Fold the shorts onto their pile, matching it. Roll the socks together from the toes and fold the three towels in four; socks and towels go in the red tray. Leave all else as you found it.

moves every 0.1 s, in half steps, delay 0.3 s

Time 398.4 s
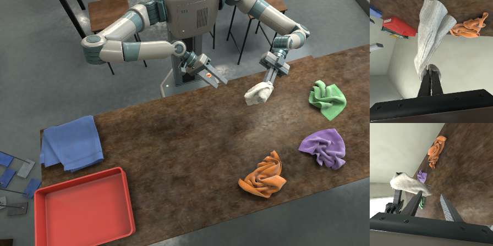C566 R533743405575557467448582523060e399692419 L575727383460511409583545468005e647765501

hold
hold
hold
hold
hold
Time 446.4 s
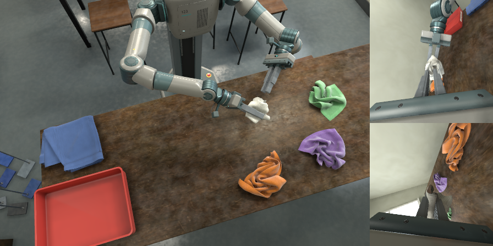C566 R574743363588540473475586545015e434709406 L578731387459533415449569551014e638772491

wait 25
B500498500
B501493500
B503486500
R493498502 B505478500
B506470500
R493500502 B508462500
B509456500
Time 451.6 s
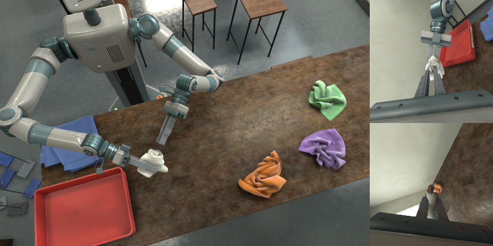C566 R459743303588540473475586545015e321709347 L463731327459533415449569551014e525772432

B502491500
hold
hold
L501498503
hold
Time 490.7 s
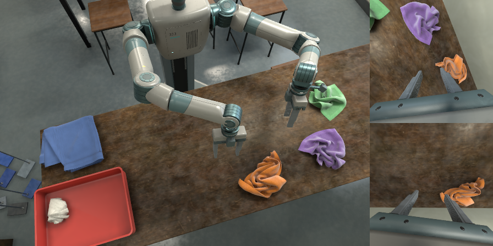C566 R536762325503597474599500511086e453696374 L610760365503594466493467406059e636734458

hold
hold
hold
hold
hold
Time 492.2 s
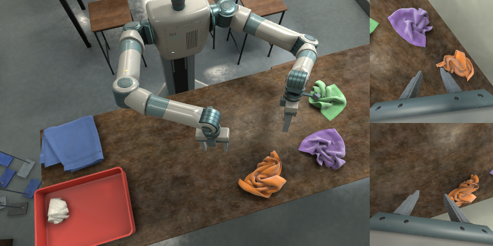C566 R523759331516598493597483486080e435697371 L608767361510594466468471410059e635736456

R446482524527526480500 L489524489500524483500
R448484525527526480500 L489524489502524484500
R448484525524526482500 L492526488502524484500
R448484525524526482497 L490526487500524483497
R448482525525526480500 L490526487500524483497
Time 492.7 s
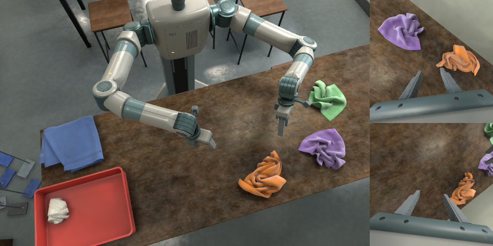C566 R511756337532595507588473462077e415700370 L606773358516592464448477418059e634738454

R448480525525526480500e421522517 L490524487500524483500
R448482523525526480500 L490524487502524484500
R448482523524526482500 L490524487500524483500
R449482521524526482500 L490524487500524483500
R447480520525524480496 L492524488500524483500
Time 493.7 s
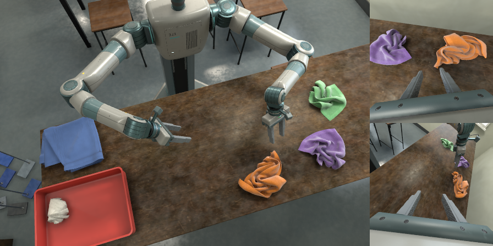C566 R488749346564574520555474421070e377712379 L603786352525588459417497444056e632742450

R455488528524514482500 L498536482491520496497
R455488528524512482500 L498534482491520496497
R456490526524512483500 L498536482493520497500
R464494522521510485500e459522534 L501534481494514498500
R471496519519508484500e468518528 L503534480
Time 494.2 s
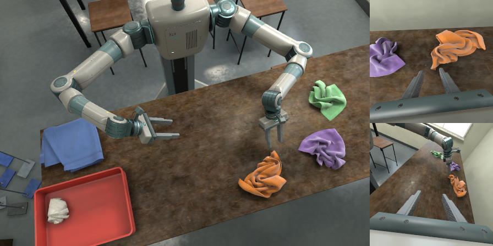C566 R477746351577560522540483410070e361719388 L602794348523584450409500459053e632746452

R476498517518508486500 L506534479
R477498515518506486500 L507534475
R477498515518506486500 L509534478
R480498514516506487500 L508532479
R485498511510504491500 L507522488
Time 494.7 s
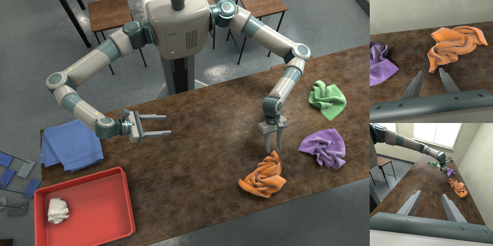C566 R470745355585546525531493405070e351724396 L602802343520582447406500466053e632750453

hold
hold
hold
hold
R501498503 L499498502
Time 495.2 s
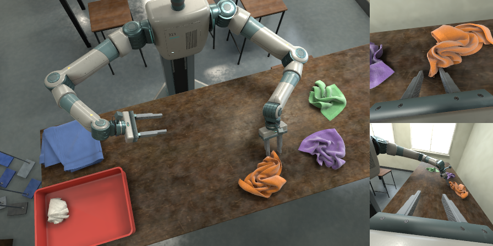C566 R466745357589538525528500404070e346727401 L604807339520582447406500466053e630753451

hold
R505498504 L501498503
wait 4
L503498503500500500477
L505496504500500500460
L505496504500500500461
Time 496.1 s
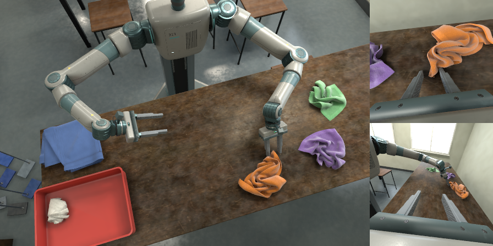C566 R467745357589538526528500404070e347727400 L604807339520582446406500466053e630753451

L503494503498500499491
L501494503498500499495
hold
L501494503
L501494503
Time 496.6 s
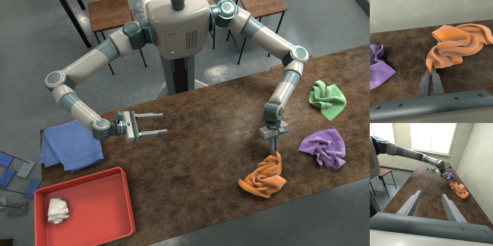C566 R467745357589538526528500404070e347727400 L604807339520582446406500466005e630753451

hold
L500496504500500500490
hold
hold
hold
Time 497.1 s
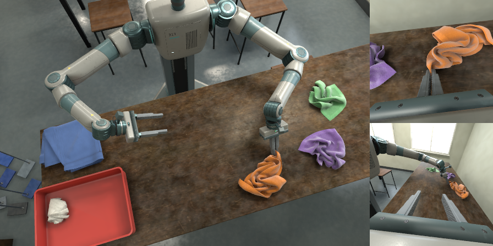C566 R467745357589538526528500404070e347727400 L604806339520582446406500466005e630752452

hold
hold
hold
L502498501
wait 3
L495472509500498500500
L489446513500496500500
L485426516
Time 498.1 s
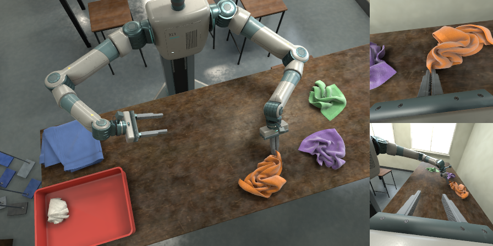C566 R467745357589538526528500404070e347727400 L605806339520582446406500466005e630752452

L485424518502496501500
L485422516500496500500
L485424516500494500500
L485424516
L485424518500496500500
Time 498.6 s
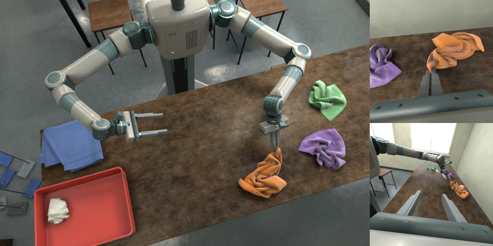C566 R467745357589538526528500404070e347727400 L602794342521582447407500463005e631748451

L483424517500496500500
L483422517499494502500
L479420520499490508500
L476416523498486512500
L473414526496486516500
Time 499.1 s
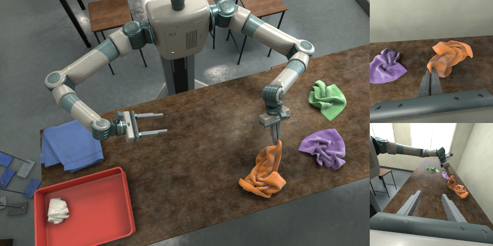C566 R467745357589538526528500404070e347727400 L598777345523582447408500460005e631740449

L474414529495484518500
L474412529494484517500
L474412529494484517500
L473410526495484518500
L473410526495484518500
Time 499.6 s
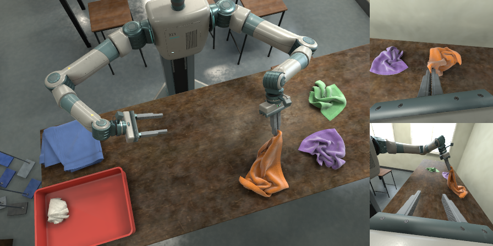C566 R467745357589538526528500404070e347727400 L593758350520582447413490451004e631732447

L472412528495484518500
L472412528494484517500e493452495
L472412528494484517500e494440500
L474410529494484517500e495430507
L474412529495484519500e494426510
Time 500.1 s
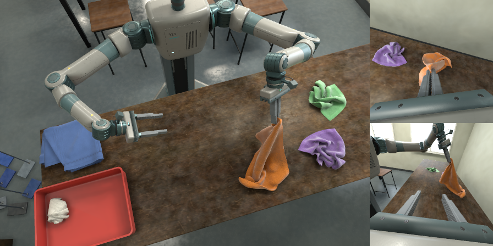C566 R466745357589538526528500404070e347727400 L587738355516583446422477442004e629723446

R501498503 L475412527495484519500e492432510
L474414529495482519500e492430514
L473418530494482521500e491436513
L474420533494480521500e492440516
L476420534494480521500e490438520
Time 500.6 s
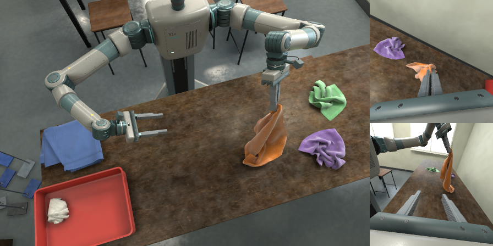C566 R467745357589538526528500404070e347727400 L580719361511582444434464434004e628707447

L476420534494480521500e488440519
L476420534494480521500
L476420534494480521500e485452511
L477420532494478521500e484442520
L475418531492478521500e483442521
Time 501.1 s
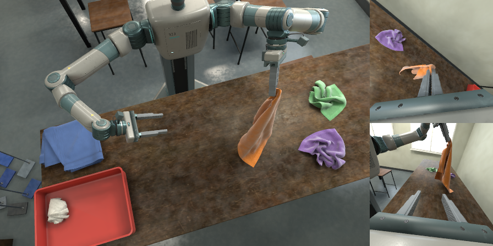C566 R467745357589538526528500404070e347727400 L574701368507581442452452427004e626692452

L474418533492480521500e481448516
L474418533494480521500e481452516
L477420532494480521500e479444526
L477420532494480521500e478444528
L477424532492480521500
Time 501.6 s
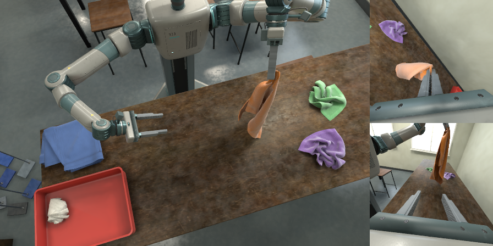C566 R467745357589538526528500404070e347727400 L569683374504579439473442423004e623680456

L484446524
L493474512497494507500
hold
hold
hold
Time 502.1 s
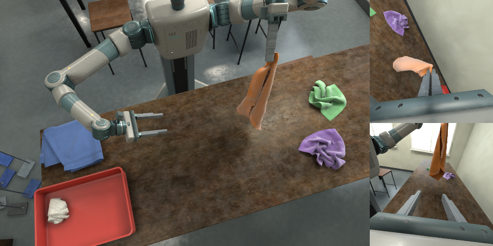C566 R466745357589538526528500404070e347727400 L564668380502577436492436424004e618669461

hold
hold
L502498507
hold
L502498505
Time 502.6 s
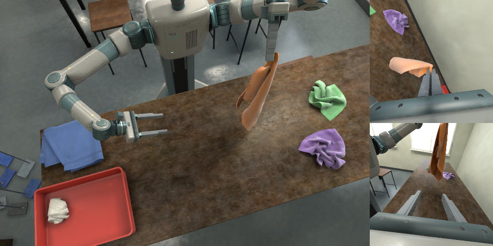C566 R467745357589538526528500404070e347727400 L564667380501577436493436424004e618669461

hold
hold
hold
hold
hold
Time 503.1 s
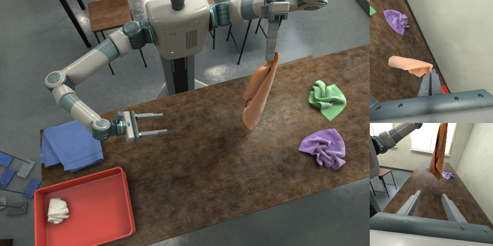C566 R467745357589538526528500404070e347727400 L564667380501577436493436424004e618669461

hold
hold
hold
hold
hold
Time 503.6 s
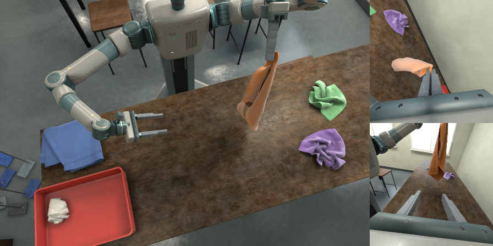C566 R467745357589538526528500404070e347727400 L564667380501577436493436424004e618669461

hold
hold
hold
hold
hold
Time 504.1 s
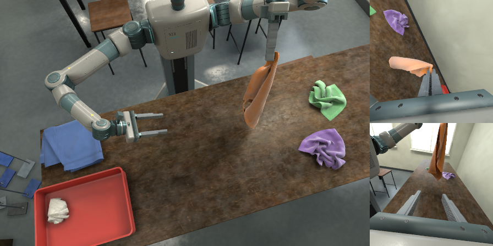C566 R467745357589538526528500404070e347727400 L564667380501577436493436424004e618669461

hold
hold
hold
hold
hold
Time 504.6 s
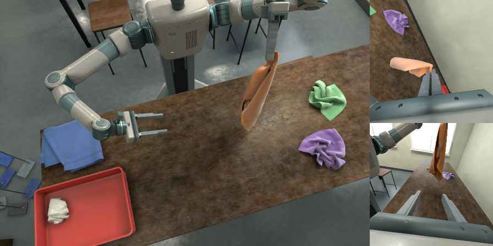C566 R467745357589538526528500404070e347727400 L564667380501577436493436424004e618669461

hold
hold
hold
hold
hold
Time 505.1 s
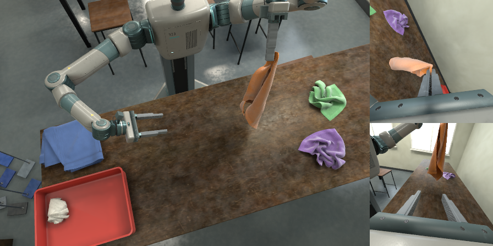C566 R467745357589538526528500404070e347727400 L564667380501577436493436424004e618669461

hold
hold
hold
hold
hold
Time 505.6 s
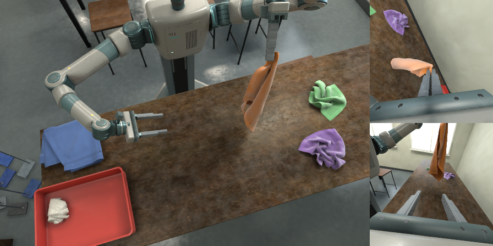C566 R467745357589538526528500404070e347727400 L564667380501577436493436424004e618669461

hold
hold
hold
hold
hold
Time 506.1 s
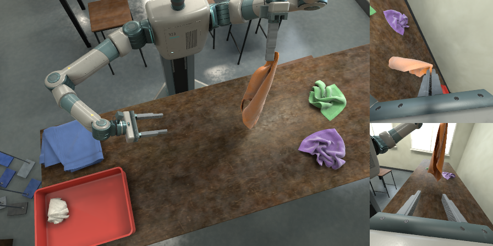C566 R467745357589538526528500404070e347727400 L564667380501577436493436424004e618669461

hold
hold
hold
hold
hold
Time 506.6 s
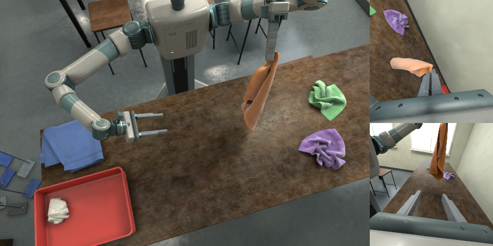C566 R467745357589538526528500404070e347727400 L564667380501577436493436424004e618669461

hold
hold
hold
hold
hold
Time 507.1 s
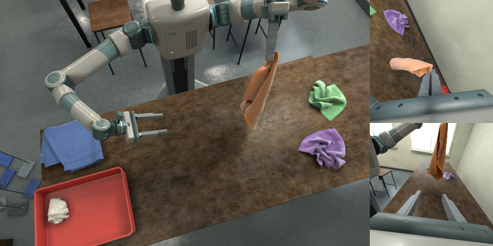C566 R467745357589538526528500404070e347727400 L564667380501577436493436424004e618669461

hold
hold
hold
hold
hold
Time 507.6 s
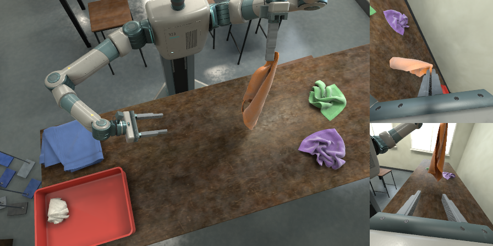C566 R467745357589538526528500404070e347727400 L564667380501577436493436424004e618669461

hold
hold
hold
hold
hold
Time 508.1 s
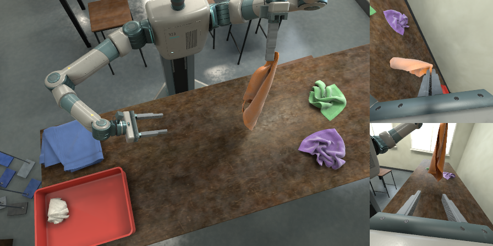C566 R467745357589538526528500404070e347727400 L564667380501577436493436424004e618669461

hold
hold
hold
hold
hold
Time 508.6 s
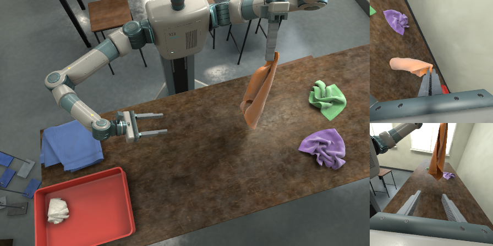C566 R467745357589538526528500404070e347727400 L564667380501577436493436424004e618669461

hold
hold
hold
hold
hold
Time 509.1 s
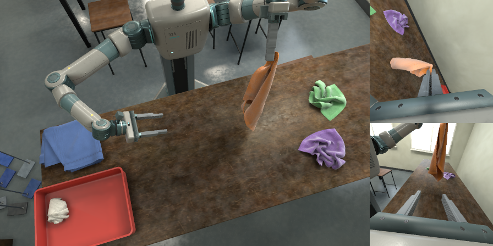C566 R467745357589538526528500404070e347727400 L564667380501577436493436424004e618669461

hold
hold
hold
hold
hold
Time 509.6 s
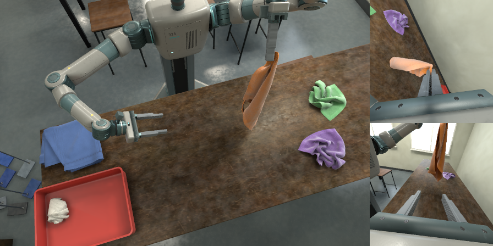C566 R467745357589538526528500404070e347727400 L564667380501577436493436424004e618669461

hold
hold
hold
hold
hold
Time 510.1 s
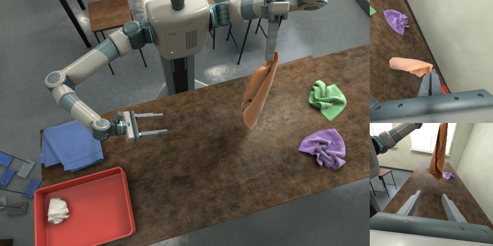C566 R467745357589538526528500404070e347727400 L564667380501577436493436424004e618669461

hold
hold
hold
hold
R537494514502504490497
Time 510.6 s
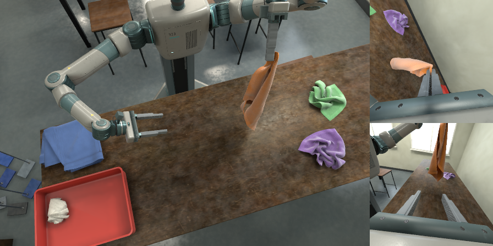C566 R467745357589538526528500404070e347727400 L564667380501577436493436424004e618669461

R573488526504506478500
R600486536506508472497
R602484535505510470495
R602484535505510470500
R602484535505510470497e536540469
R600484534505510470500
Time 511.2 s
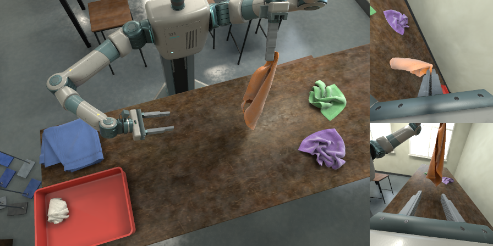C566 R477744360593528524525499403064e348730398 L564667380501577436493436424004e618669461

R600484534504510472497
R600486534504510472500
R600486536505510470497
R600486536505510470500
R598484536505510470497
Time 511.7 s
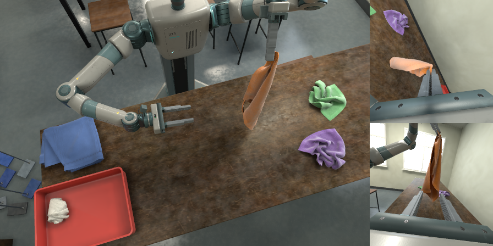C566 R500741368598505517517498402056e356740392 L564667380501577436493436424004e618669461

R597484533505510470500
R595484532505508470497
R583484523504508472500
R572482513503508471497
R562482507501508470500
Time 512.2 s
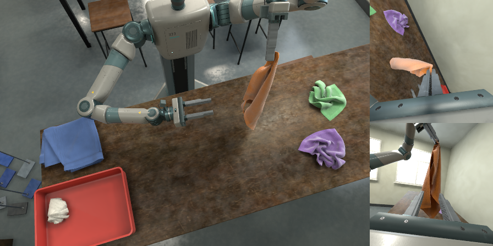C566 R522738375598483510510499400050e374762385 L564667380501577436493436424004e618669461

R559482503500508472496
R558482501500508472500
R553482501502508473500
R537488504503506480500
R495512492501500503500 L498504493
